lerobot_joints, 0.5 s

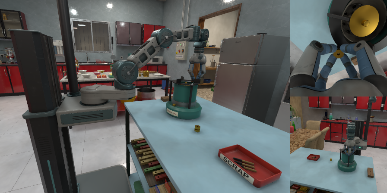R joints 22 -27 43 47 -9 91 -89, 700 -13 235, 0 0 -100, -22 98 0, 18, tips 0 -18 157, 18 0 157, 0 19 157, -19 0 157. Torso joints 578. Base. Camera 72 -758 374, 33 90 -29, 94 -34 2
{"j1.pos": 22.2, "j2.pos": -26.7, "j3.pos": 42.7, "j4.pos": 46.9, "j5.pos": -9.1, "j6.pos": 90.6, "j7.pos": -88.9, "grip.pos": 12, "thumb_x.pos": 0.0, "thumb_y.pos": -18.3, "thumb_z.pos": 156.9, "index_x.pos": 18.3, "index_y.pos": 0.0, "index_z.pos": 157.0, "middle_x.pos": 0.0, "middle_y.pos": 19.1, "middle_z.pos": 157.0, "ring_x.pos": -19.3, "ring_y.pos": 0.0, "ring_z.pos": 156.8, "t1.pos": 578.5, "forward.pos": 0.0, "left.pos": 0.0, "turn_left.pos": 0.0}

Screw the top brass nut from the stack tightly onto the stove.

{"j1.pos": 16.2, "j2.pos": -24.4, "j3.pos": 42.6, "j4.pos": 47.3, "j5.pos": 29.1, "j6.pos": 90.3, "j7.pos": -59.0, "grip.pos": 2, "thumb_x.pos": 0.0, "thumb_y.pos": 1.4, "thumb_z.pos": 146.1, "index_x.pos": -9.4, "index_y.pos": 0.0, "index_z.pos": 139.2, "middle_x.pos": 0.0, "middle_y.pos": -8.8, "middle_z.pos": 139.2, "ring_x.pos": 8.7, "ring_y.pos": 0.0, "ring_z.pos": 139.8, "t1.pos": 579.3, "forward.pos": 0.1, "left.pos": 0.0, "turn_left.pos": 0.0}
